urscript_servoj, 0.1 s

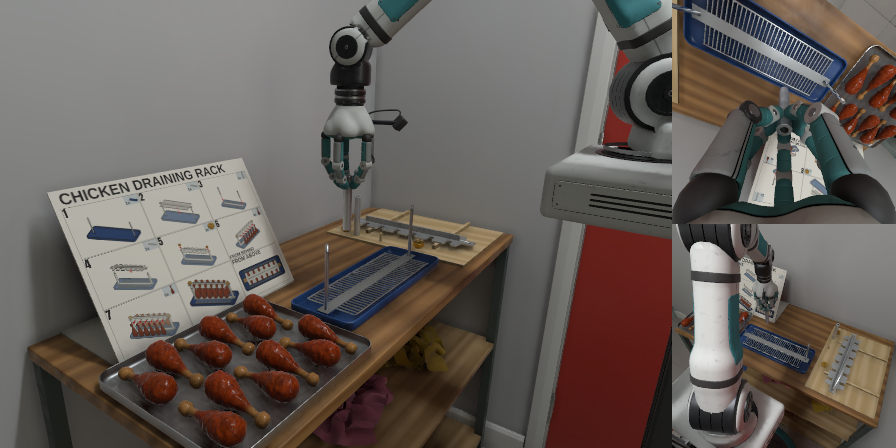R joints -22 25 106 0 49 -42, 538 197 1026, 0 0 -100, 43 90 0, 12, tips 0 -15 147, 14 -5 147, 8 12 147, -8 11 147, -13 -4 146. Torso joints 745. Base. Camera -10 964 1234, 57 -76 -30, -80 -60 2
servoj([-0.3904, 0.4375, 1.8534, -0.0070, 0.8465, -0.7352])
rq_move(235)
set_thumb([0.000, -0.015, 0.147])
set_index([0.014, -0.005, 0.147])
set_middle([0.008, 0.012, 0.147])
set_ring([-0.008, 0.011, 0.147])
set_little([-0.013, -0.004, 0.146])
set_torso([0.745])
set_base([0.000, 0.000, 0.0000])

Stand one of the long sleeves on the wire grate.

servoj([-0.4984, 0.4292, 1.8213, 0.0045, 0.8870, -0.8440])
rq_move(255)
set_thumb([0.000, -0.004, 0.141])
set_index([-0.001, 0.000, 0.138])
set_middle([0.001, -0.001, 0.139])
set_ring([0.001, -0.002, 0.139])
set_little([-0.001, 0.001, 0.139])
